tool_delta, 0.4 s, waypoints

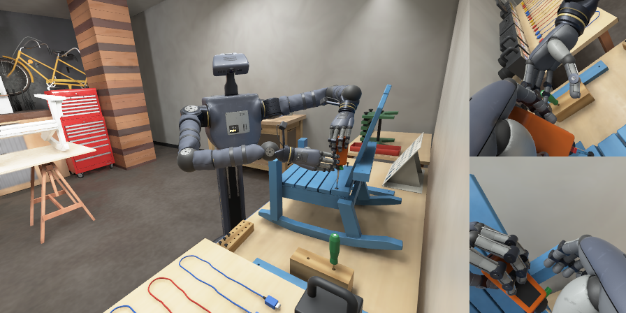R 328 284 828, 82 28 50, 53 -2 -85, 65, tips 15 7 124, 21 87 125, 4 87 125, -12 88 122, -28 89 109. L 377 262 870, -3 100 -4, 63 5 77, 32, tips -6 -24 121, 21 -64 124, 8 -79 126, -12 -86 122, -28 -72 110. Base. Camera 664, -2 30 95, 100 7 0

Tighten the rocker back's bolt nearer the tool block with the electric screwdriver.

R500500500500500500501t500500500i500500500m500501499r500500500l500500500 L498501500500499496470t522484501i500506499m497512499r500505500l501502500 B500500500
